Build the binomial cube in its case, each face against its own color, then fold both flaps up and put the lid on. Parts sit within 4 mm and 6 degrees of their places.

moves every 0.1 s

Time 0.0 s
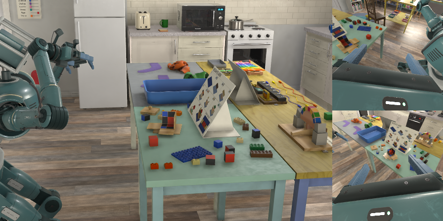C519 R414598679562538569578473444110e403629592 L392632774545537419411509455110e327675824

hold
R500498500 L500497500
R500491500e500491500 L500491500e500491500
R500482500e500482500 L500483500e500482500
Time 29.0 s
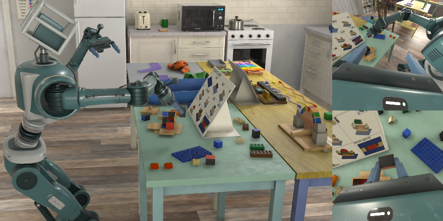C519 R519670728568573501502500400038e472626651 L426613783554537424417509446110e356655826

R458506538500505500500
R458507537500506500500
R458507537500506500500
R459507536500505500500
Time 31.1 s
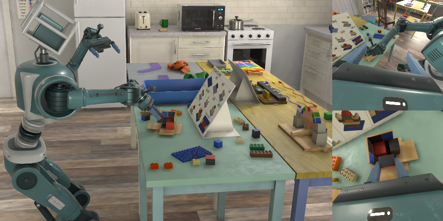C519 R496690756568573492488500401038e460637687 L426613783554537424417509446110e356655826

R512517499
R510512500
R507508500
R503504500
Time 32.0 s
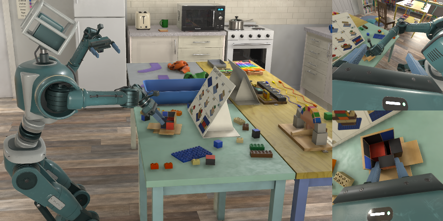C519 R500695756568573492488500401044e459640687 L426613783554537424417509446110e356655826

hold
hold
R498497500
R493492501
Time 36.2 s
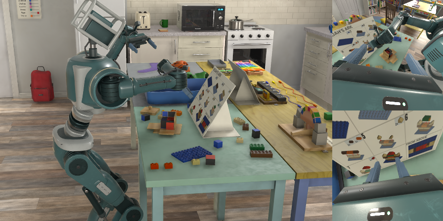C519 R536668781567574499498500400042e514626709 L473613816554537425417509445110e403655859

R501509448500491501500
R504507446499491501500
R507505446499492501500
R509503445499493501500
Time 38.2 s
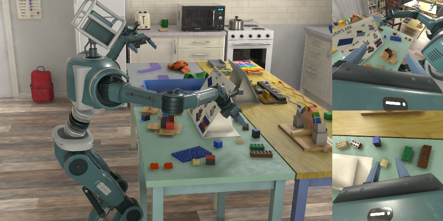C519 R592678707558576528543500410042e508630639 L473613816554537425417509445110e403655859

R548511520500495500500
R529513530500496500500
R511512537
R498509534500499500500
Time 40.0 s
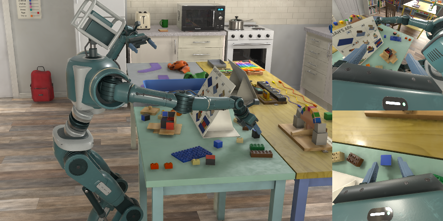C519 R612695729556577532549500413054e519641674 L473613816554537425417509445110e403655859

R504506503
R502502501
hold
hold
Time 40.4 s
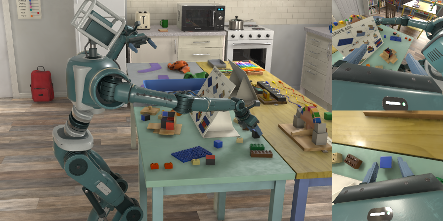C519 R614698730556576532549500413054e519642676 L473613816554537425417509445110e403655859

R500500500500500500470
R500500500
hold
hold
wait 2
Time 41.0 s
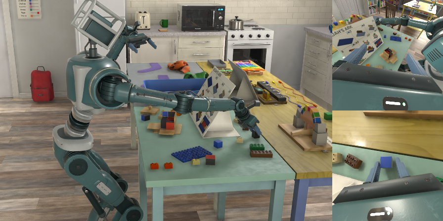C519 R614698730556576532549500413037e519642676 L473613816554537425417509445110e403655859

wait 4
R500501500500500500494
hold
R500499500
R500494498
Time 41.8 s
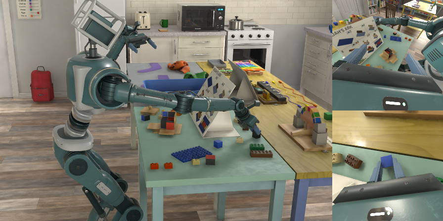C519 R614697730556576532549500413028e519642676 L473613816554537425417509445110e403655859

R499486496
R497474490
R494466484500501500500
R487464476500503500500
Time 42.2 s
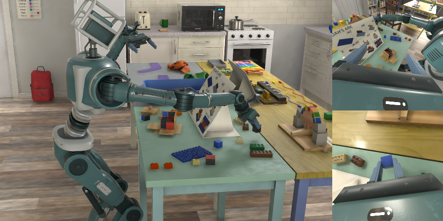C519 R612686725557576531548500412028e519637669 L473613816554537425417509445110e403655859

R478465471500505500500
R469469470500507500500
R462474473500507501500
R457479477500507501500e480484456
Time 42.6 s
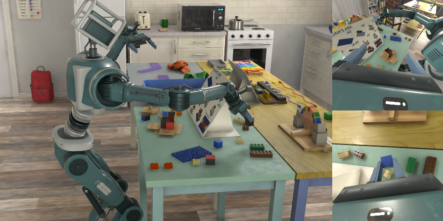C519 R598674713559576526540500408028e513630649 L473613816554537425417509445110e403655859

R453482480500507500500
R450486483500508500500
R450488486500508501500
R454490488500507501500
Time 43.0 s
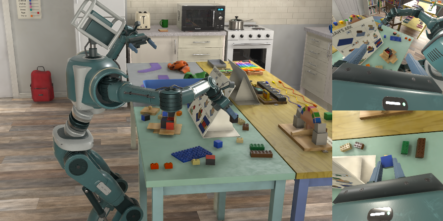C519 R578669707562576519530500404028e505626635 L473613816554537425417509445110e403655859

R459491490499506500500
R469494492499505500500
R479496495500503501500
R490498498
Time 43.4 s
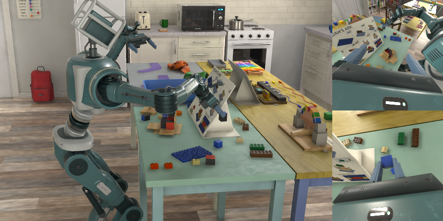C519 R566666704562577515524500403028e500626629 L473613816554537425417509445110e403655859

hold
R500500501500500500500
hold
hold
R500500500
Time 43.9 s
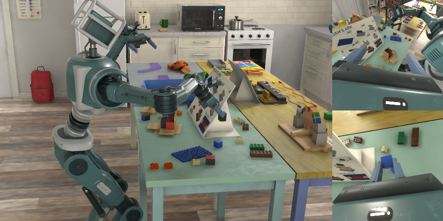C519 R566666704562577515524500403028e500626628 L473613816554537425417509445110e403655859

R500495500e500492500 L500495500e500495500
R500487500e500484500 L500487500e500487500
R500478500e500478500 L500478500e501479500
R500475500e500476500 L500475500e501475501
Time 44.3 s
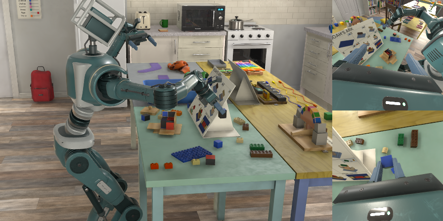C519 R566661704562577516524500403028e500620628 L473608816554537425417509445110e403650859

R500474500e500477500 L500474500e502475501
R500477500e500479500 L500477500e500478500
R500484500e500480500 L500484500e498483499
Le496491499
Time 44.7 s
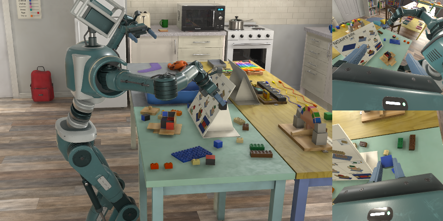C519 R566652704562577515524500403028e500611628 L473598816554537425417509445110e403641859

L500499500
hold
hold
hold
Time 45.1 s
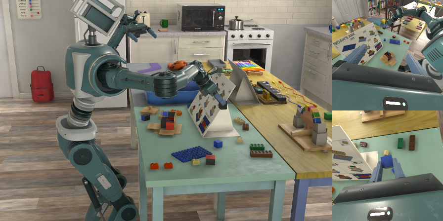C519 R566652704562577516524500403028e500610628 L473598816554537425417509445110e402640859

L500500500 B499501499
B495504496
B488511491
B480519485
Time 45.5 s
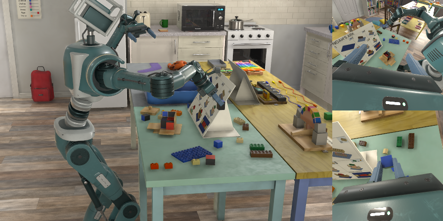C519 R562652703562577515522500402028e496610628 L471598816553537424416509446110e401640860

B473526479
B468531475
B464535472
B463536471
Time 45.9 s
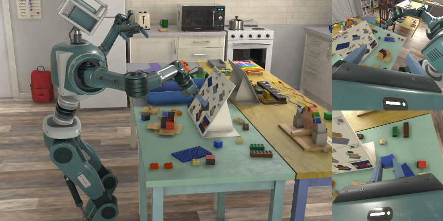C519 R542652699564577510515500401028e473610629 L459598819547537420412509453110e394640867

B465535471
B468532474
B472527478
B478520483
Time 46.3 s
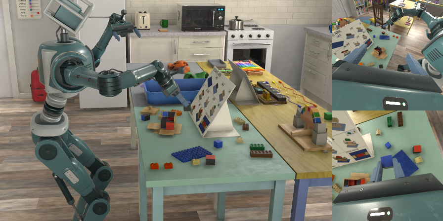C519 R522651696564576505508500400028e447610632 L449598822541537417409509459110e387640875

B487513489
B495505495
hold
hold
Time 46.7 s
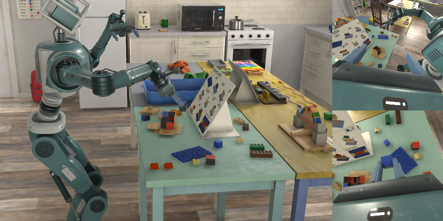C519 R519652696564577504506500400028e441610633 L447598822540537416409509460110e385640877

hold
hold
hold
hold
R497502505
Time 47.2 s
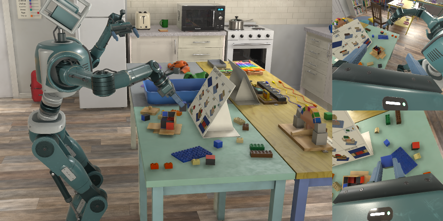C519 R519651696564577504506500400028e441610633 L447598822540537416409509460110e385640877

R492505511500501500500
R486509519500502500500
R482512526500503500500
R478515533500503500500
